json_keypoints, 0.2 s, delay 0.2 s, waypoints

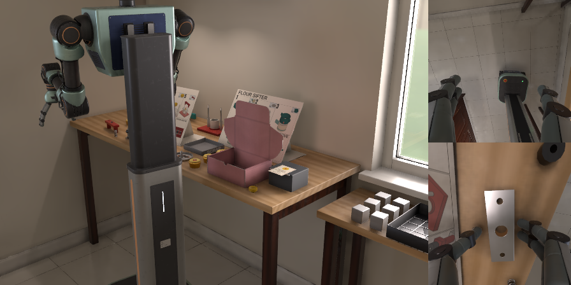R 512 -201 16, 0 0 -100, -39 92 1, 60, tips 0 -39 145, 12 38 146, -12 38 146. L 471 212 188, 0 0 -100, 0 -100 0, 126, tips 0 75 145, 12 -74 147, -12 -74 147. Base. Camera -1709 748 796, 80 -51 -32, -55 -84 -1
{"right": {"points": [512.1, -201.3, 136.3, 527.5, -237.8, 16.1, 496.0, -163.9, 16.5], "thumb": [0.0, -39.5, 145.2], "index": [11.5, 38.0, 146.4], "middle": [-11.5, 38.0, 146.4]}, "left": {"points": [471.7, 211.9, 308.4, 471.5, 138.9, 188.4, 471.5, 285.0, 188.4], "thumb": [0.0, 75.1, 145.4], "index": [11.5, -74.1, 146.5], "middle": [-11.5, -74.1, 146.5]}, "base": [0.0, 0.0, 0.000]}

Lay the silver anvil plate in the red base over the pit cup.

{"right": {"points": [510.9, -201.2, 134.9, 520.1, -221.5, 14.8, 502.5, -179.4, 15.0], "thumb": [0.0, -22.0, 143.6], "index": [11.5, 24.6, 145.7], "middle": [-11.5, 24.5, 145.7]}, "left": {"points": [472.3, 212.2, 308.4, 472.1, 139.2, 188.4, 472.1, 285.3, 188.4]}, "base": [0.1, 0.3, 0.001]}
